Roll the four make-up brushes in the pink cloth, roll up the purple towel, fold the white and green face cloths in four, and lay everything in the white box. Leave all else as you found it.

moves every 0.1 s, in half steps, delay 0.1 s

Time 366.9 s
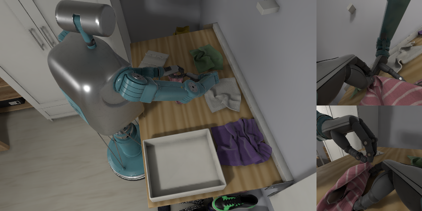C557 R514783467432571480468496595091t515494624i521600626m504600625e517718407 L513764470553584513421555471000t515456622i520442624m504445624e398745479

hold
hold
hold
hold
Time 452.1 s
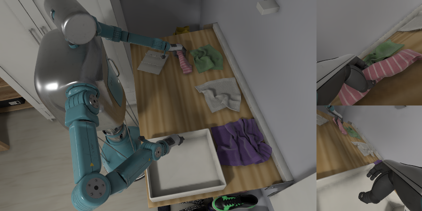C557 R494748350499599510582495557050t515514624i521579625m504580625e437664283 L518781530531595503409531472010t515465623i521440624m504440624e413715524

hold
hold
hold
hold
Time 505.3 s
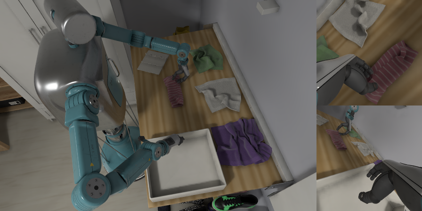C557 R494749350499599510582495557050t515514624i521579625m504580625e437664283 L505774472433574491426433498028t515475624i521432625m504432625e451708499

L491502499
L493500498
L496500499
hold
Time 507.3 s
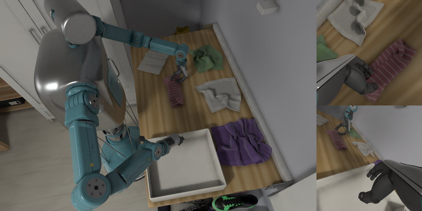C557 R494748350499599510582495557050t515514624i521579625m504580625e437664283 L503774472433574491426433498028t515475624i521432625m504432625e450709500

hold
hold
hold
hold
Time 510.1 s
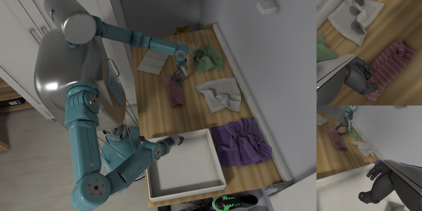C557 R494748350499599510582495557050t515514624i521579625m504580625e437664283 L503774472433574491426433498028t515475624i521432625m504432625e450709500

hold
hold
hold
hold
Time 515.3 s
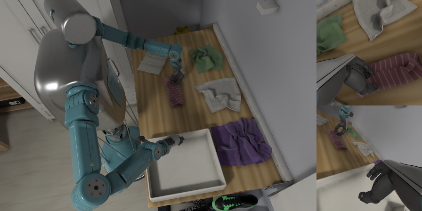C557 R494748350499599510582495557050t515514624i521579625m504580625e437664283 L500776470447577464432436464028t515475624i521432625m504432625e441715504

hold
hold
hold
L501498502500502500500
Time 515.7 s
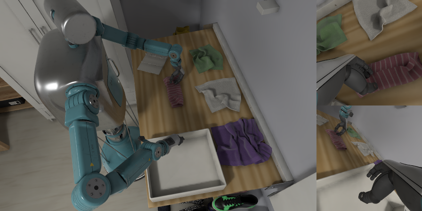C557 R494748350499599510582495557050t515514624i521579625m504580625e437664283 L500776470447577464432436464028t515475624i521432625m504432625e441715504

L499498503500504500500
L498500507501508502500
L498500507501510502500
L498500507500512500500
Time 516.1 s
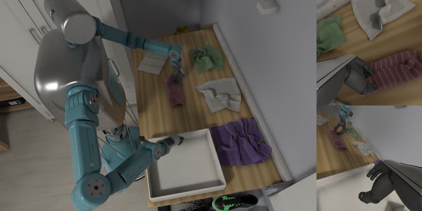C557 R494748350499599510582495557050t515514624i521579625m504580625e437664283 L500776471445577467430436468028t515475624i521432625m504432625e441714505

L498500507500512500500
L499498509500512500500
L499498509500512500500
L497500510500516500500
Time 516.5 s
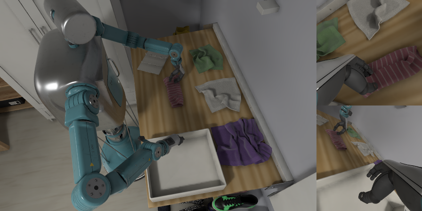C557 R494749350499599510582495557050t515514624i521579625m504580625e437664283 L500776473442577472428436474028t515475624i521432625m504432625e442713505

L496500508500518500500
L496500508500518500500
L496500506500516500500
L495500504500512500500
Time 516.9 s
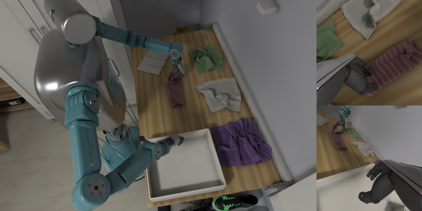C557 R494749350499599510582495557050t515514624i521579625m504580625e437664283 L499776475439577479425436483028t515475624i521432625m504432625e442713506

L494498502500508500500
L492498501
L491500499
L491500499e497498510
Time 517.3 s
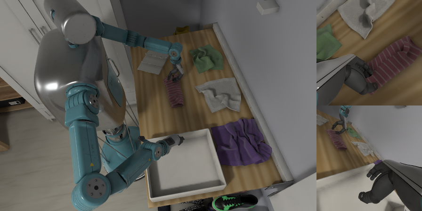C557 R494749350499599510582495557050t515514624i521579625m504580625e437664283 L497776475438577482424436486028t515475624i521432625m504432625e441713507

L491498499
L493498498
L493500498
hold
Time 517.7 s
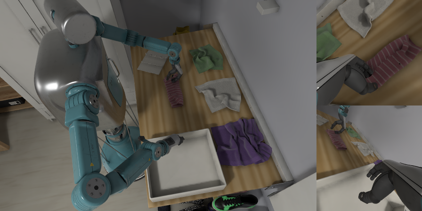C557 R494748350499599510582495557050t515514624i521579625m504580625e437664283 L496775475438577482424436486028t515475624i521432625m504432625e440713509

hold
hold
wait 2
L497498499501500497500t500502500i500498500m500498500
L494498500502502493500t500503500i500497500m500497500
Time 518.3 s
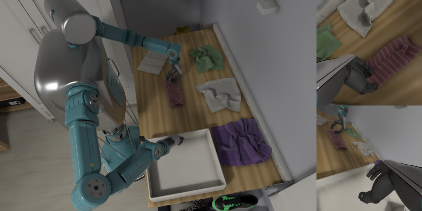C557 R494749350499599510582495557050t515514624i521579625m504580625e437664283 L495775475439577482424437486028t515475624i521431625m504431625e440713509

L490500501502502489500t500505500i500495500m500495500
L487500500502504487500t500503500i500497500m500497500
L489498500503504484500t500506500i500495500m500495500
L489498500504502482500t500503500i500498500m500498500
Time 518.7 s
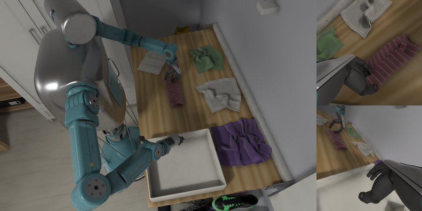C557 R494748350499599510582495557050t515514624i521579625m504580625e437664283 L493775475446583485418444487038t515479624i521427625m504427625e435714513

L489498500504502482500t500506500i500495500m500495500
L489498498504502482500t500502500i500498500m500498500
L491498499503500480500t500504500i500496500m500496500
L491498499503500478500
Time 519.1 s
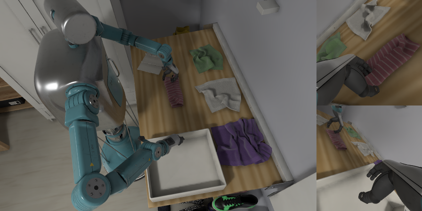C557 R494749350499599510582495557050t515514624i521579625m504580625e437664283 L492775475458590488411457486046t515484624i521423625m504423625e428715516

L492500501503500478500
L493502498503500478500
L495504498505498477500
L494504500504498475500
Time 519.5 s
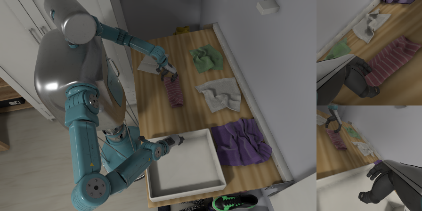C557 R494749350499599510582495557050t515514624i521579625m504580625e437664283 L491775475474596490405473484050t515486624i521421625m504421625e421717519

L492506501504498475500
L493508498505500473500
L493510498505500473500
L495510498505498473500
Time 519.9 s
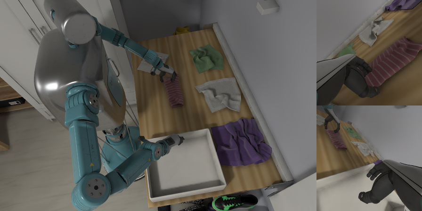C557 R494749350499599510582495557050t515514624i521579625m504580625e437664283 L490777475495600494402494483050t515486624i521421625m504421625e413719520

L495510498505498477500
L497506497502500482500
L497504499501500491500
hold
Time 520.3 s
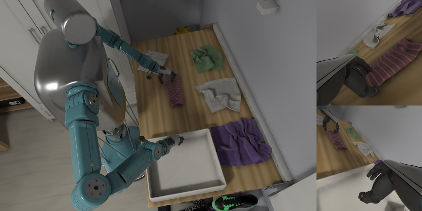C557 R494748350499599510582495557050t515514624i521579625m504580625e437664283 L490778475506600495402505482050t515486624i521421625m504421625e408720520

hold
hold
L500502500501500496500t501499500i500501500m500501500
L503504501502500489500t501497500i500503500m500503500
Lt501496500i500502500m500501500
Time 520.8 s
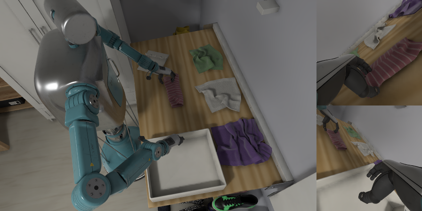C557 R494749350499599510582495557050t515514624i521579625m504580625e437664283 L491779475509600496402508482048t515485624i521422625m504422625e407721519

L504502501502498493500t500491499i499505499m500503499
L504500501t500497500i500504500m500504500
L504500501500500500500t500495500i500504500m500503500
L506498500t501489498i500508499m500505499
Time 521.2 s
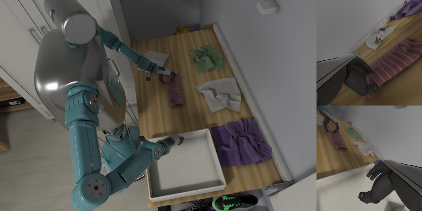C557 R494749350499599510582495557050t515514624i521579625m504580625e437664283 L491779475512599497402511482038t515479624i521426625m504425625e406721519

L507498502t501482496i499512498m500507498
L507498502499500503500t501483496i499511498m500507498
Lt501489497i500508498m500506499
L504500501t500493499i500506499m500505500
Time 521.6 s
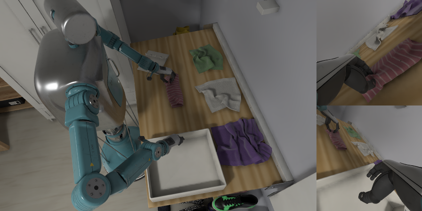C557 R494749350499599510582495557050t515514624i521579625m504580625e437664283 L493779475510599496402510482010t517461620i520439623m504433623e407721519

L506500500501500502500t500495499i500505499m500505500
L507498502499500504500i500504500m500505500
L505498502t500496499i500504499m500505499e515492505
L505498502499500504500t500495499i500505499e513492506
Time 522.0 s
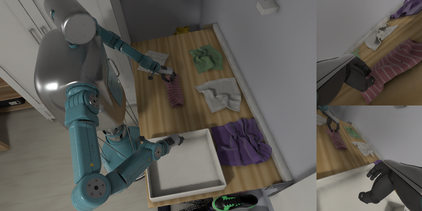C557 R494748350499599510582495557050t515514624i521579625m504580625e437664283 L494778475508600496402507482001t517457620i521443623m504439623e409720519

L505498502499500504500m500503500
L506498500499500504500t500494499i500506499m500503500
L506498500500500506500t500494498i500507498m500503500
L506498500498502507500t500493498m500504500
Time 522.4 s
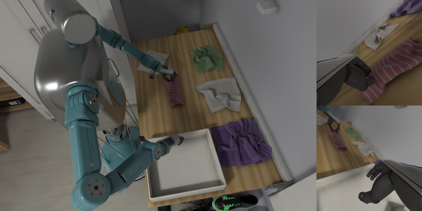C557 R494749350499599510582495557050t515514624i521579625m504580625e437664283 L495778475505600496402504482000t517457621i521443624m504441623e412720519

L507498502498502507500t500492497i500508497
L505498502498500507500m501504499
L507498502498500507500t500491497i499509497
L504498501500500506500
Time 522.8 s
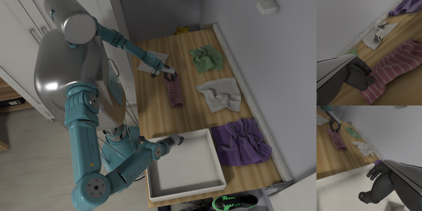C557 R494749350499599510582495557050t515514624i521579625m504580625e437664283 L496778476500600495402499482000t517457621i521443624m505443624e414719519

L504498501499500504500m500503499
Li500510497
Lt500490497m500504499
hold
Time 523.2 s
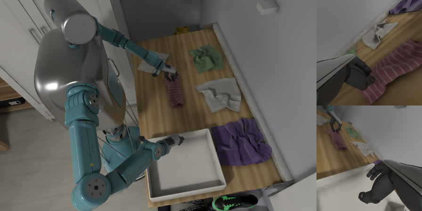C557 R494748350499599510582495557050t515514624i521579625m504580625e437664283 L496777476498600494402497482000t517457622i521443625m505444624e416719519

Lt500489496i499511496
Lt500489495m500505498
Li499512496
hold
Lt500488495
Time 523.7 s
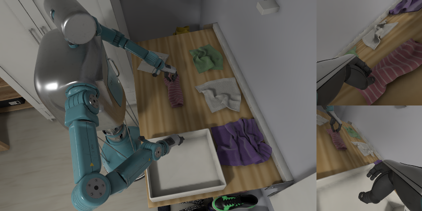C557 R494748350499599510582495557050t515514624i521579625m504580625e437664283 L496777476498600494402497482000t517458622i521443625m504445624e416719519

hold
hold
hold
R505500520501504502500m500499500
R511500543501506502500t500501500m501500500 L500500500498500501500
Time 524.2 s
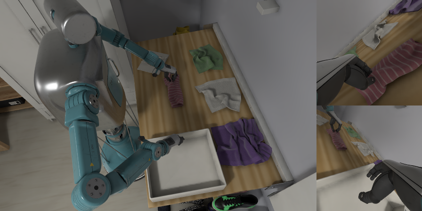C557 R495749352499599510583495556050t515514624i521579625m504580625e437665283 L496777476498600494402497482000t517458622i521444625m504445624e415719519

R516502569501510504500i500499500m500499500 L501500502496500499500
R520504584502514506500i500500501m501500500 L501500504496500499500
R521504594504516505500t500504500i500497500m500499500 L499500503496500499500
R519506595504516505500t500502500i500498500m500498500 L499500503496500499500
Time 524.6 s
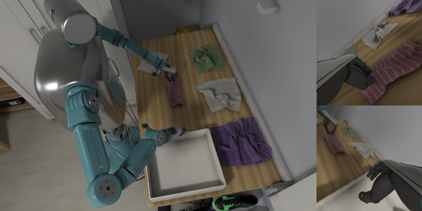C557 R498749368496599512587497549049t515515624i521579626m504579625e444683289 L496777476498600491402496482000t517458622i521444625m504445624e415718520

R518506591501516504500t500504500i500497499 L500500500494500500500
R517506589501514504500t500500501i500499500 L500500500494500500500
R515508588502514506500t500502500i500498500 L501500502495500498500
R512512587502516506500t500506500i500496500m500498500e540566577 L499500503495500498500
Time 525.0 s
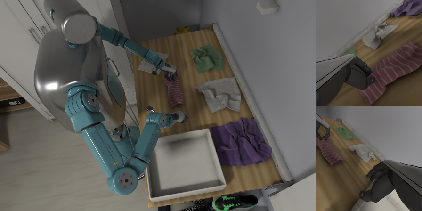C557 R502751389493599515593501537043t515518624i521575625m504577625e452701303 L496777476499599487402497483000t517458622i521444625m504445624e414718521

R510516586502516506500t500501500i500499500m500499500 L498498501496500499500
R510520586503516508500t500505500i500497500m500498500 L498498501496500499500
R510526586503516508500t500498500i500501500 L501498502496500499500
R510528586505516507500t500499500m500498500 L501500502496500499500
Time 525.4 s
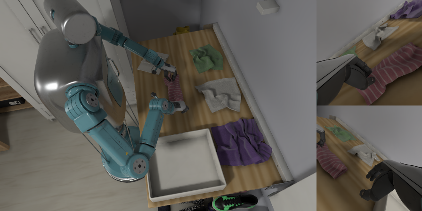C557 R503755405490598517596505528038t515522624i521573625m504575625e459713321 L496777476499599484402496483000t517458622i521444625m504445624e413717522

R508530582505516507500i500501500 L499500503496500499500
R506530576503516508500i500499500 L498500501496500499500
R505528568502514506500t500504500i500498500 L500498500496500499500
R503526563501510504500t500501500i500499500m500499500 L500498500
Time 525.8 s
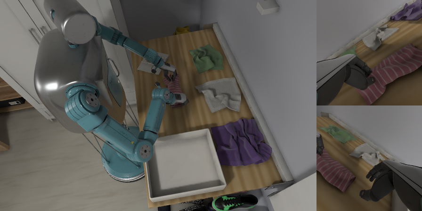C557 R505762423487597520598510516037t515521624i521573625m504574625e461720339 L496777476500598481402496483000t517458622i521444625m504445624e412717523

R503526556501508504500t500503500i500499500e508510557
R501524551499506504500t500499500i500501500m500501500
R501522544499506503500i500500501m500499500
R500520540501506502500 L500500500
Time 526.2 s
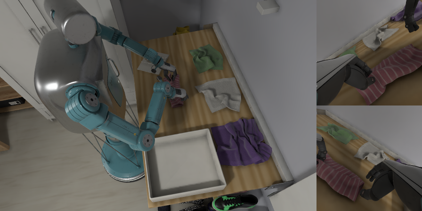C557 R505767433485597520599513511037t515521624i521573626m504573625e462722350 L496777476500598481402496483000t517458622i521444625m504445624e412717523

R500520536501504502500i500499500
R499520532501504502500m500501500
R501516525m500500501
R499510515
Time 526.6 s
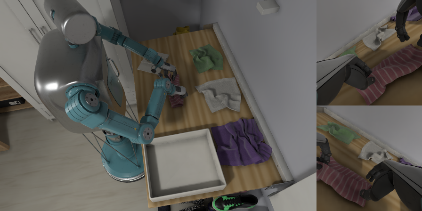C557 R505770439485597521599514509037t515521624i521572625m504573626e461723358 L496777476500598481402496483000t517458622i521444625m504445624e412717523

R500504506500500500500m500499500
hold
hold
R500500500
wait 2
L498494501499500496500
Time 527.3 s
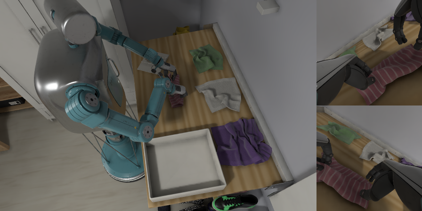C557 R505770440485597521599514509036t515521624i521572625m504572625e461723358 L496777476500598481402496483000t517458622i521444625m504445624e412717523

L496488501496500495500
L492480501495498491500
L488478502496498489500
L485480499495498487500
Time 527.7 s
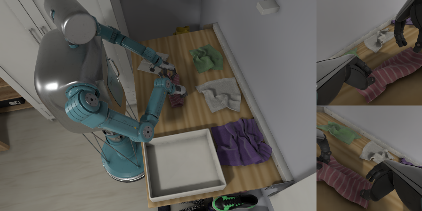C557 R505770440485597521599514509036t515521624i521572625m504572625e461723358 L494773476507597478402503482000t517458622i521444625m504445624e408716525

L483484500495498487500
L481488500497496486500
L477492500499496485500
L472494499499496485500
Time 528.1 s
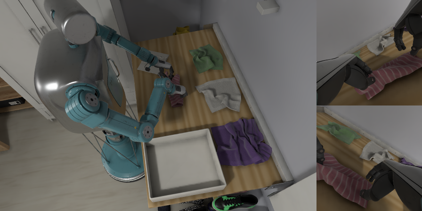C557 R505771440485596521599514509036t515521624i521572625m504572625e461723358 L491770476516596476403511480000t517458622i521444625m504445624e401716526

L470494498499496485500
L474496499500498487500
L480498499501498491500e475498501
hold
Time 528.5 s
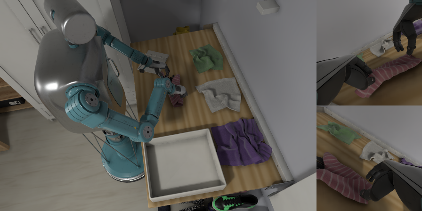C557 R505770440485597521599514509036t515521624i521572625m504572625e461723358 L486769476525594477404520478000t517458622i521444625m504445624e393716525

hold
L498502501500500500500
hold
L500500500
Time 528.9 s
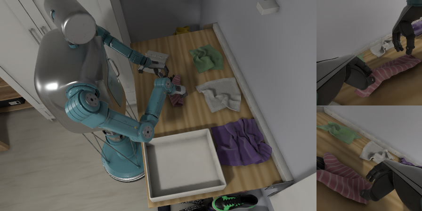C557 R505770440485597521599514509036t515521624i521572625m504572625e461723358 L485770476525594477405520477000t517458622i521444625m504445624e392716525

hold
hold
hold
R501500508500496506500
R504500516502492512500
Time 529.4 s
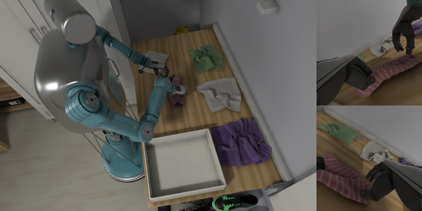C557 R505771440484596521599514509036t515521624i521572625m504572625e461722359 L486769476525594477405520477000t517458622i521444625m504445624e392716525

R506498528504486516500
R505498532505484520500
R505498537503482520500
R502498535503480520500
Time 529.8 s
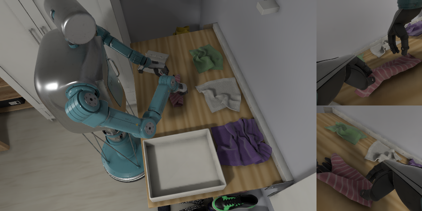C557 R505770446470593521595526519036t515521624i521572625m504572625e465719365 L486769476525594477405520477000t517458622i521444625m504445624e392716525

R500500536500480519500
R498502537500480519500
R493504541499478520500e525460551
R490506542498476518500e527452556
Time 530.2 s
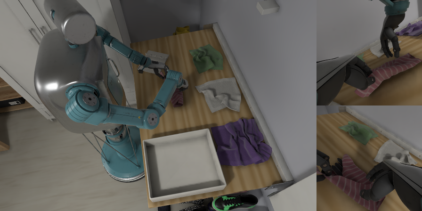C557 R504770453454588516586539533036t515521624i521572625m504572625e470713375 L486769476525594477405520477000t517458622i521444625m504445624e392716525

R488510538497478516500e518452563
R487512534497480514500e507456566
R487512522497486510500e500470549
R489512510498492505500e499484526
